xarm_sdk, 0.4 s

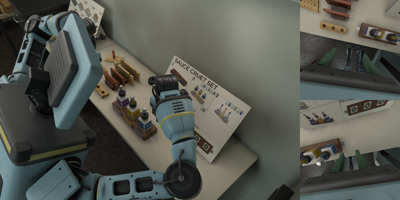R 475 -202 172, 0 1 -100, -1 -100 -1, 34. L 392 179 237, 2 -1 -100, 0 -100 1, 80. Base. Camera 82 -590 897, 44 52 -73, 77 -63 1
right.set_servo_cartesian([474.6, -202.4, 172.2, -179.5, 0.2, -0.4])
right.set_gripper_position(261)
left.set_servo_cartesian([391.8, 179.2, 237.4, 179.6, -1.0, -0.1])
left.set_gripper_position(620)
base.move(0.0, 0.0, 0.0)

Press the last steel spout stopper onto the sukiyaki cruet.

right.set_servo_cartesian([474.7, -202.5, 171.9, -179.5, 0.3, -0.4])
left.set_servo_cartesian([389.8, 182.5, 237.9, 180.2, 0.0, -0.1])
base.move(-0.2, 0.1, 0.0)
